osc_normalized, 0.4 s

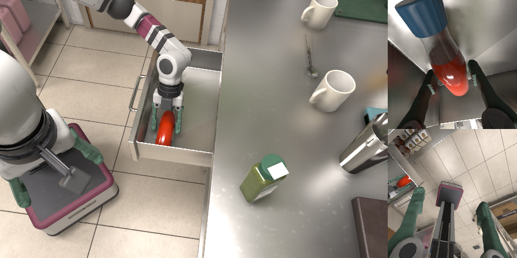R 516 79 1132, 0 0 -100, 0 -100 0, 100. L 360 380 768, 32 -32 -89, 71 71 0, 60. Camera 746 117 1553, -36 36 -86, 61 79 8

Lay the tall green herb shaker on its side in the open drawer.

[0.000, 0.000, 0.000, 0.000, 0.000, 0.000, -1.00, 0.126, 0.007, 0.391, -0.027, -0.054, 0.029, -1.00]
